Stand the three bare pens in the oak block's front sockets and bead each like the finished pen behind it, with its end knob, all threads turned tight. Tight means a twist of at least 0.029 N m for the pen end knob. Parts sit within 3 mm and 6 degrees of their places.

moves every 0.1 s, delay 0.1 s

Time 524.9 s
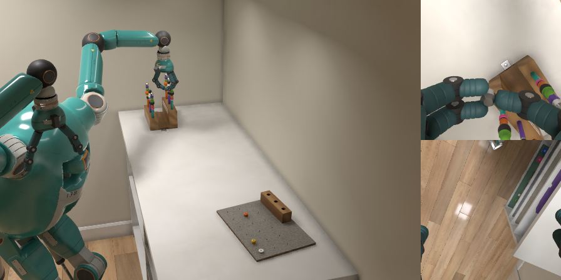C525 R393649538500600500571500570126t500425646i512574647m488574647e347629492 L446685773501600499408502540005t500512629i512490630m488490630e377625743

L482491536500482501500e503501502
L482495536500481501500e505502502
L482501534500482500500
L483507533500482500500
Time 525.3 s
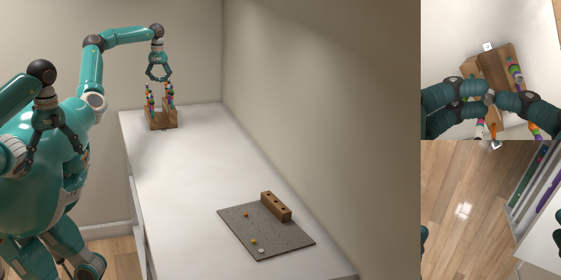C525 R393649538500600500571500570126t500425646i512574647m488574647e347628492 L438681789501600499401501512005t500512629i512490630m488490630e378627745

L484514532500481500500
L485520531500482500500
L486523529500483500500
L488523525500485500500
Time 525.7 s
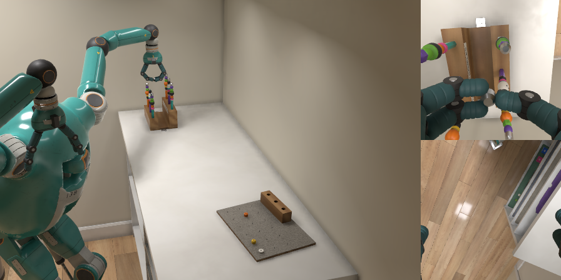C525 R393649537500600500571500570126t500425646i512574647m488574647e347628492 L431687803502600498401501484005t500512629i512490630m488490630e381630747

L491518518500488500500
L494512512500492500500
L497506506500496500500
L499502502
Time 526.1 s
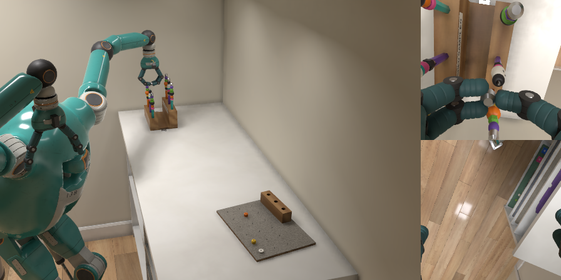C525 R393649538500600500571500570126t500425646i512574647m488574647e347628492 L426694811502600498406501466005t500512629i512490630m488490630e384635750

hold
hold
L498500497500500502500
L496501495499500503500
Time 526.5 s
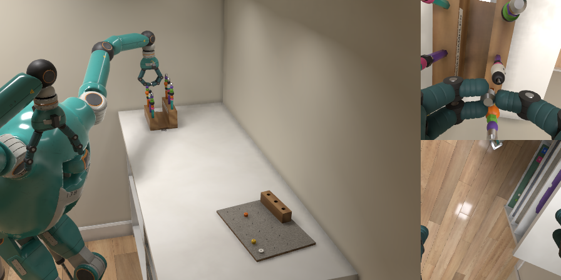C525 R393649538500600500571500570126t500425646i512574647m488574647e347628492 L426695812502600498406501465005t500512629i512490630m488490630e385635750

L495502494499500503500
L496503495499500503500
L498504498
L500506499
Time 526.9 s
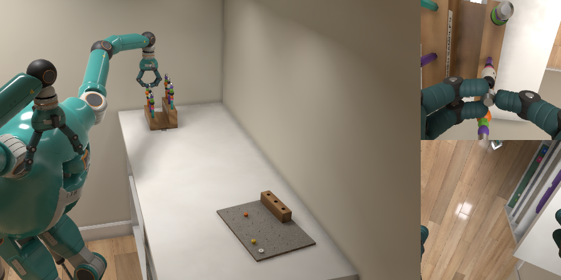C525 R393649537500600500571500570126t500425646i512574647m488574647e347628492 L424696810497600497406496465005t500512629i512490630m488490630e384634749

L501506500
L500506500
L500507500
L500506500
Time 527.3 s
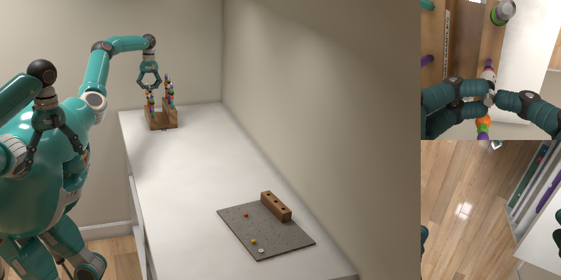C525 R393649538500600500571500570126t500425646i512574647m488574647e347628492 L424699809497600497406496465005t500512629i512490630m488490630e384635750

L500504500
hold
Lt500498499m500501500
hold
L500501501500504500500t500497499e498504501
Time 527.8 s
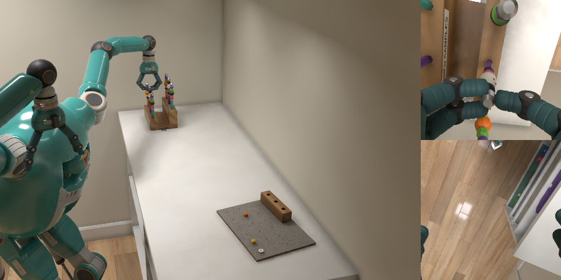C525 R393649537500600500571500570126t500425646i512574647m488574647e347628492 L424700809497600497406496465004t500511629i512490630m488491630e384635750

L499501501500523500500i500503499e495505501
L499501501500544500500
L500501501501554500500m500502499
L500501501501555500500e493505502
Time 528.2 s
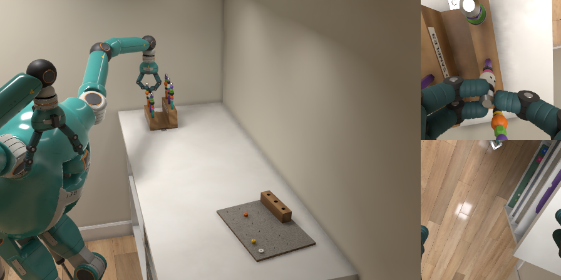C525 R393649537500600500571500570126t500425646i512574647m488574647e347628492 L424700810496600498400496509003t500511629i512490630m488491630e383636750

L500500501500555500500
L500501501500556500500
L500501500500556500500e492506502
L501500500500556500500
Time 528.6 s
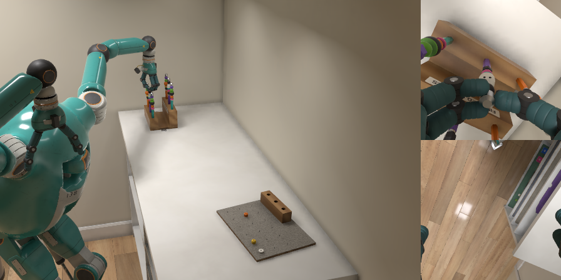C525 R393649538500600500571500570126t500425646i512574647m488574647e347628492 L424700810496600502440497580003t500511629i512491630m488491630e380638751

L501501500501555500500
L501501500501556500500e492506502
L500500500500556501500
L500501500500556501500
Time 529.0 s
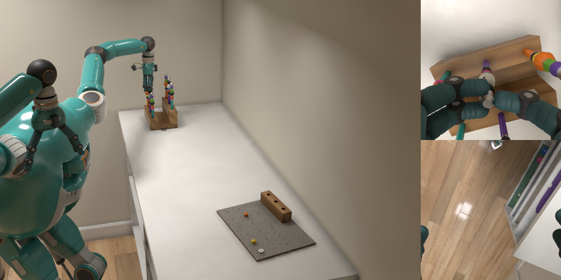C525 R393649537500600500571500570126t500425646i512574647m488574647e347628492 L424700810499600504520496598003t500511629i512491630m488491629e376640751

L500501499500555500500e493508502
L500501499500555500500
L500501499500555500500
L500501499500556500500e496508502
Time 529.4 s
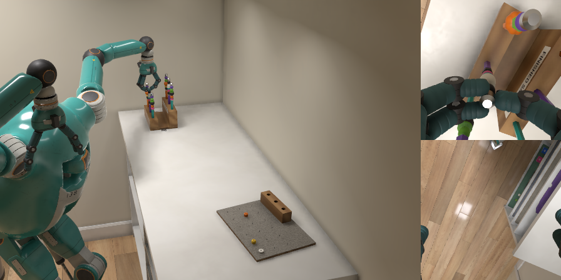C525 R393649537500600500571500570126t500425646i512574647m488574647e347628492 L425700810502600504586497551003t500511629i512491630m488491629e374643752

L500501499500556500500
L499501499500555500500
L499501499500555500500e500508502
L499501499500556499500
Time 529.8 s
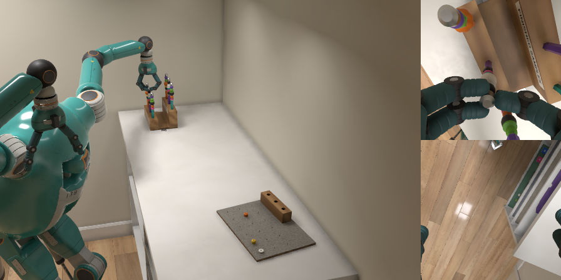C525 R393649537500600500571500570126t500425646i512574647m488574647e347628492 L425700809504600501596497471003t500511629i512491630m488491629e373646753

L499501499500556499500
L499501500500556500500
L499501500500555500500e505506502
L499501500500556500500
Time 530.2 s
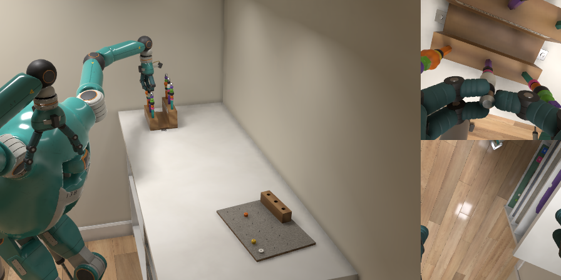C525 R393649537500600500571500570126t500425646i512574647m488574647e347628492 L424700809503600498542497409003t500511629i512491630m488491629e374648753

L499501500500556500500
L499501500500552500500e504504501
L500501500500532500500
L500501500500512500500
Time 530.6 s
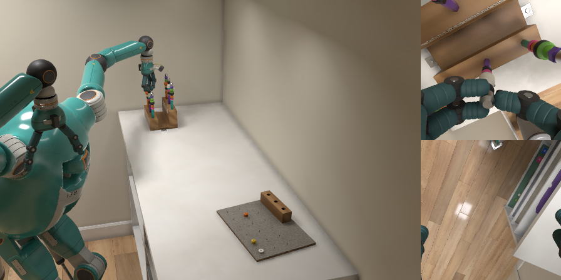C525 R393649537500600500571500570126t500425646i512574647m488574647e347628492 L424700809501600496467496406003t500511629i512491630m488491629e375650754

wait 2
Lt500498499i500502500m500501500
Lt500499500i500501500
Lt500501500i500499500m500499500
Lt500502500i500498500m500498500
Lt500504500i500496500m500496500
Lt500504500i500496500m500495500
Li500496500
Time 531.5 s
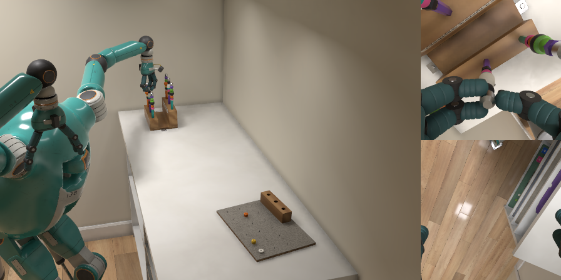C525 R393649537500600500571500570126t500425646i512574647m488574647e347628492 L424700809500600496463496407006t500513629i512489630m488490629e376651754

hold
L500500500501496500500t500503500i500496500m500496501
L501499500502475501500t500504500i500496500m500495501
L502498499503454502500i500496501
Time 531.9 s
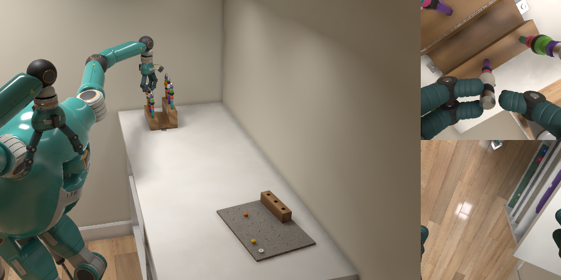C525 R393649538500600500571500570126t500425646i512574647m488574647e347628492 L424700809500600497465497406014t500516629i512485630m488485629e375650754

L502499499503444501500e496496499
L502500500501441500500
L502500501500441500500
L502500501500442501500t500501501e503497500
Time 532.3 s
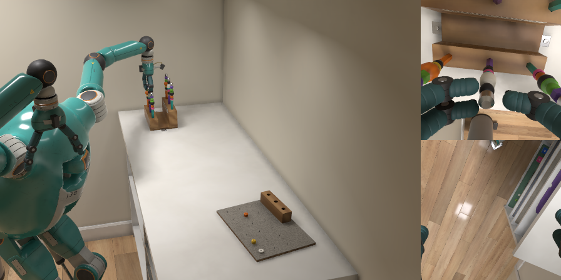C525 R393649537500600500571500570126t500425646i512574647m488574647e347628492 L424700808500600500541500409021t500519629i512481631m488482630e374648753

L501500501500442500500
L501500502500442500500
L500500502500441500500e503496499
L501500502500441500500
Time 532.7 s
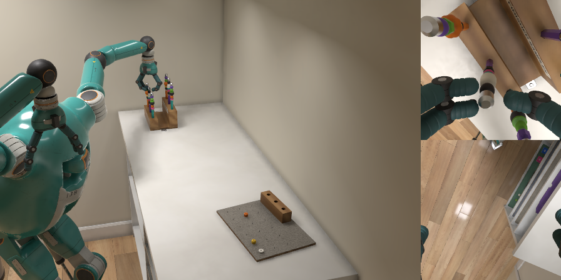C525 R393649538500600500571500570126t500425646i512574647m488574647e347628492 L425700809500600500596500473022t500520630i512481631m488481630e375646753

L500500502500442500500
L499500502500442500500e502496499
L499499502500442500500
L499499501500442500500
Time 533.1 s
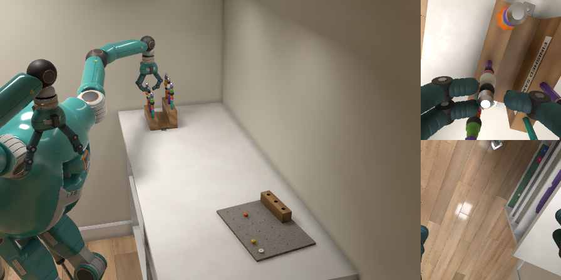C525 R393649538500600500571500570126t500425646i512574647m488574647e347628492 L425700810500600500582500557022t500521630i512481631m488481630e377644753

L498500501500442500500e500495499
L498500500500441500500
L499500500500442499500
L498500500500442500500e501495498
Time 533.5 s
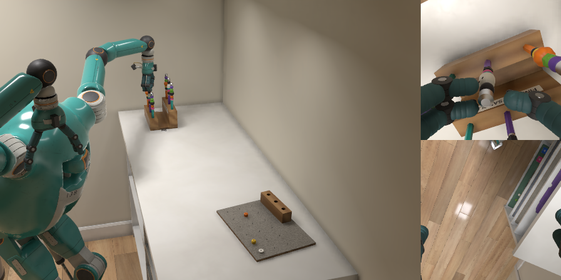C525 R393649538500600500571500570126t500425646i512574647m488574647e347628492 L424700810500600500508500600022t500521630i512481631m488481630e377642752

L498500499499442500500
L499500499499442499500t500499500i500501500
L499499499500442500500t500497499i500502499m500501500e501492497
L499499498500445500500t500496500i500503500m500503501
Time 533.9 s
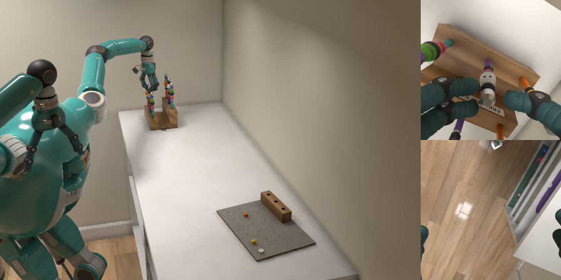C525 R393649538500600500571500570126t500425646i512574647m488574647e347628492 L423700810500600500429500570022t500520630i512481631m488481630e378639751

L500500499500466500500t500495500i500505500m500504500
L500501500500488500500i500505500m500505500
Lt500497500i500505500m500505500
L500500500t500497500i500505500m500505500
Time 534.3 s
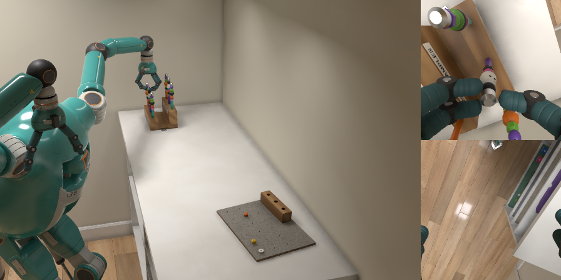C525 R393649537500600500571500570126t500425646i512574647m488574647e347628492 L423700810500600500403500525013t500515630i512486631m488485630e378636750

Lt500497500i500505500m500505500
Lt500496500i500505500m500505500
Lt500501500i500500499m500505500
Lt500502499i500499500m500505500
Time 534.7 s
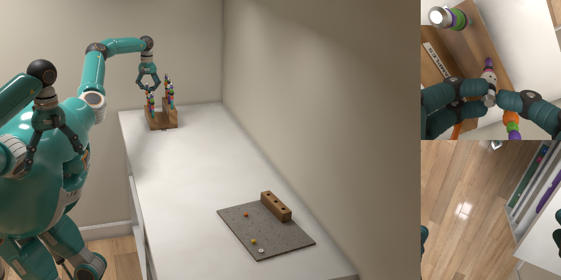C525 R393649538500600500571500570126t500425646i512574647m488574647e347628492 L423700810500600500403500525005t500513630i512490631m488490631e378636750

Lt500498498i500502499m500501499
Lt500495498i500504499
Lm500500498
L500500500500504500500t500496498m500502498
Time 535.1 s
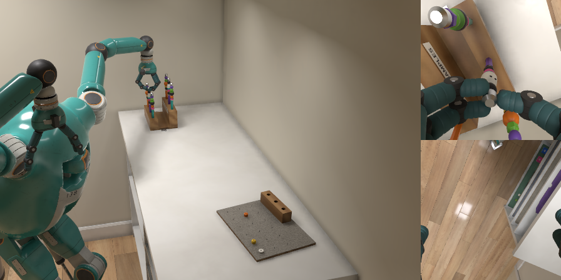C525 R393649538500600500571500570126t500425646i512574647m488574647e347628492 L423700810500600500403500525004t500513629i512491631m488492631e378636750

L500500501500524500500i500503498
L500500501500546500500i500504498m500503499e498509504
L501500501500557500500t500496498
L501500501500558500500
